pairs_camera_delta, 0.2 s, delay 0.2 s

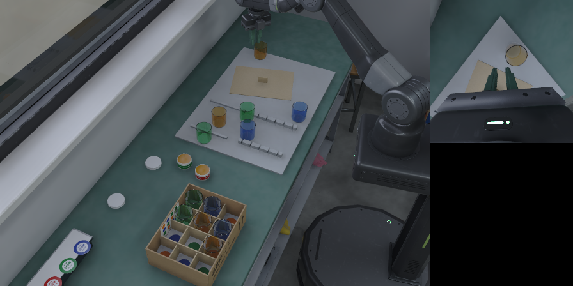R 166 -423 1965, 1 70 72, 92 -28 26, 18. Base. Camera 2066, -1 -69 -72

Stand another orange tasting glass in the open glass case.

position x=+6 y=-17 z=+29 rotation rx=+0.3 ry=+2.2 rz=+2.5 | base forward=+0 left=+0 turn_left=+0.0
